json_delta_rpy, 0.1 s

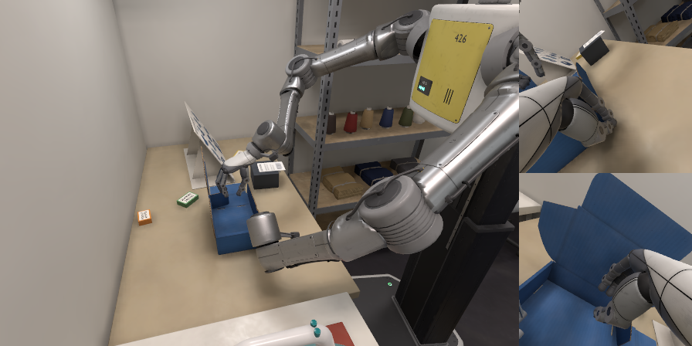R 682 -85 143, 13 10 -99, 98 15 15, 27, tips 15 29 135, 25 72 136, 6 72 135, -11 72 131. L 584 43 21, 0 -13 -99, -2 99 -13, 4, tips 19 -51 131, 26 -54 135, 4 -88 137, -13 -66 132. Base. Camera 643 725 700, -6 -86 -51, -100 7 0

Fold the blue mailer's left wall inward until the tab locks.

{"right": {"position": {"x": 0.0, "y": 4.9, "z": -0.5}, "rotation": {"roll": -0.3, "pitch": -0.4, "yaw": 4.2}}, "left": {"grip": 0.00}}
